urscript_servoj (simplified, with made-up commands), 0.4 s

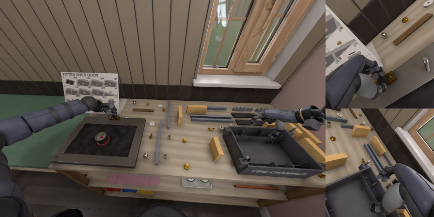R joints 54 81 -49 101 97 -61 -20, 508 -401 185, 0 0 -100, 82 57 0, 63, tips 15 8 124, 23 86 126, 6 86 125, -10 40 66, -21 39 60. L joints 71 68 -86 89 62 -44 35, 594 423 60, -1 0 -100, -100 -4 1, 16, tips 16 -33 124, 24 -63 125, 6 -65 125, -10 -41 57, -22 -41 51. Torso joints 658. Base. Head 8 42. Camera 132 12 597, 73 11 -67, 14 -99 0
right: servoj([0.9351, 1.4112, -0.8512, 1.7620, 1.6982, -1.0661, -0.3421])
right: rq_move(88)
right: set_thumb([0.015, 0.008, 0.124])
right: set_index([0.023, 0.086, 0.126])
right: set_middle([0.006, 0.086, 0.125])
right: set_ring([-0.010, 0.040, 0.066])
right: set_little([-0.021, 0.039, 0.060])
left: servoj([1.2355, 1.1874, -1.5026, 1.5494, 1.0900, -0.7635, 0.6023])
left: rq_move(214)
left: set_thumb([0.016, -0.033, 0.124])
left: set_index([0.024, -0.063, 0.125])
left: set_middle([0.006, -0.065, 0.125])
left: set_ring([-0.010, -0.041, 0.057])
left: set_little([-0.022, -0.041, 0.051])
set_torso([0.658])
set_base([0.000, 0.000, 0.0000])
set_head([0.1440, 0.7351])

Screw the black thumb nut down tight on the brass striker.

right: servoj([0.9357, 1.4092, -0.8514, 1.7613, 1.6962, -1.0669, -0.3413])
right: rq_move(87)
right: set_thumb([0.015, 0.007, 0.124])
left: servoj([1.2013, 1.1633, -1.4297, 1.3401, 1.7388, -0.7432, -0.4452])
left: rq_move(252)
left: set_thumb([0.018, -0.065, 0.109])
left: set_index([0.022, -0.048, 0.119])
left: set_middle([0.005, -0.049, 0.118])
left: set_ring([-0.011, -0.042, 0.056])
left: set_little([-0.021, -0.041, 0.051])
set_base([0.000, 0.000, 0.0001])
